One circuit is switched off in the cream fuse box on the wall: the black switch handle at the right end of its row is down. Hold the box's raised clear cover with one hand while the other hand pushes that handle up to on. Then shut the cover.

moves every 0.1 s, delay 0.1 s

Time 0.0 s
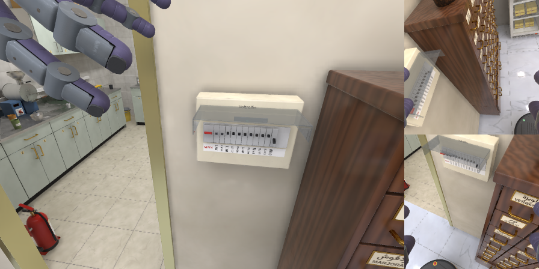C526 R578505275479564574595496530151t522413676i522587676m478587676r478413676e629545170 L481498306580557516497531405151t522588676i522412676m478412676r478588676e360536263

hold
Rt500509504i500496502m500496502r500504502
Rt500544512i500478508m500478508r500522508
Rt500582508i500451512m500451512r500549512
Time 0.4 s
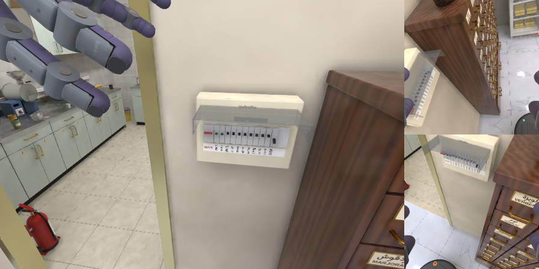C526 R578505275479564574595496530149t522417678i522586677m478586677r478414677e629545170 L481498306580557516497531405151t522588676i522412676m478412676r478588676e360536263

Rt500608488i500439510m500439510r500561510
Rt500593472i500444504m500444504r500556504
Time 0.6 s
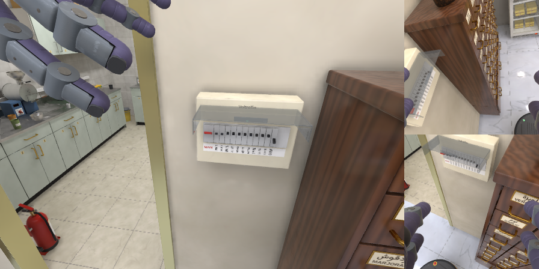C526 R578505275479564574595496530097t522453688i522569683m478569683r478431683e629545170 L481498306580557516497531405151t522588676i522412676m478412676r478588676e360536263

Rt500555474i500465499m500465499r500535499
Ri500491500m500488499r500512499
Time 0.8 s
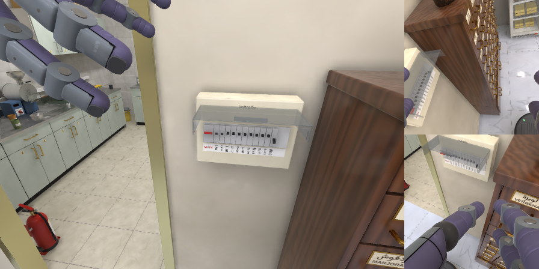C526 R578505275479564574595496530000t522521676i522533689m478531689r478469689e629545170 L481498306580557516497531405151t522588676i522412676m478412676r478588676e360536263

Rt498520485i500484498m500499499r500501499
Rt494506494i500473489m500495490r500505490
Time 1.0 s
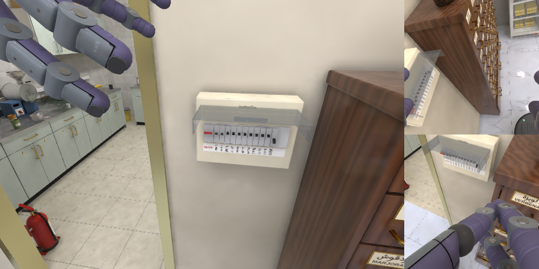C526 R578505275479564574595496530000t522525674i522537689m478516687r478484687e629545170 L481498306580557516497531405151t522588676i522412676m478412676r478588676e360536263

Rt485488500i500470469m500491470r500509470
Rt481474503i500477448m500496449r500504449
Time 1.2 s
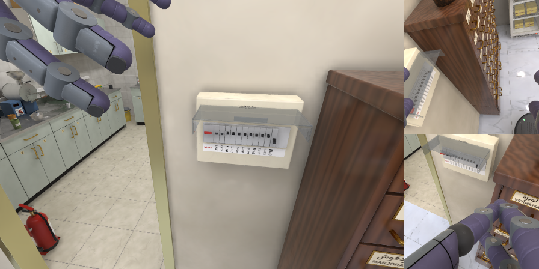C526 R578505275479564574595496530000t521526673i522537689m478515686r478485686e629545170 L481498306580557516497531405151t522588676i522412676m478412676r478588676e360536263

Rt484476502i500480450m500504454r500496454
Rt493485501i500491465m500505470r500495470
